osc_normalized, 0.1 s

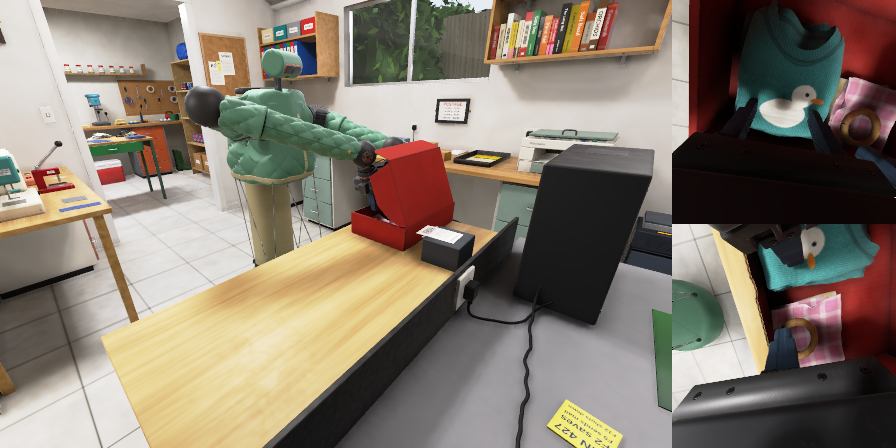R 775 -149 78, 6 26 -96, 100 -2 6, 0. L 809 -21 70, 23 0 -97, -1 -100 0, 70. Base. Camera 1409 -1026 468, -63 67 -39, 73 68 -2

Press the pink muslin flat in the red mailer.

[0.024, -0.037, -0.004, -0.028, -0.028, -0.001, 0.96, -0.028, 0.001, 0.014, 0.000, 0.000, 0.000, -0.28, 0.000, 0.000, 0.000]
